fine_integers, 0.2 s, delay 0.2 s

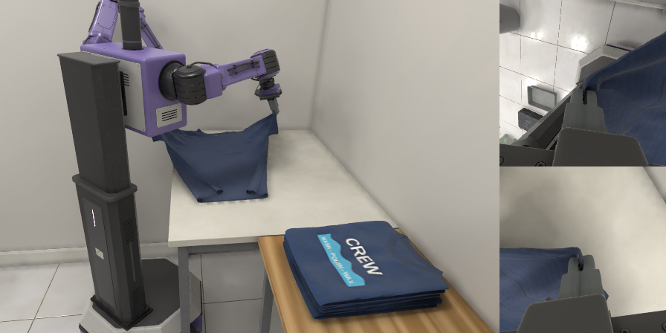R 670 -191 160, 26 -25 -93, 20 -93 31, 4. L 259 186 160, -26 26 -93, 66 -66 -37, 3. Base. Camera -703 -1012 638, 74 51 -44, 59 -81 6
67026,-19072,15960,28125,3471,3272,350,25913,18600,16008,-25764,-10675,2039,274,0,0,0

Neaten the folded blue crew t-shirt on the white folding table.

66046,-17985,14129,28883,3558,2539,127,29661,14974,18169,-26929,-11135,1365,0,0,0,2
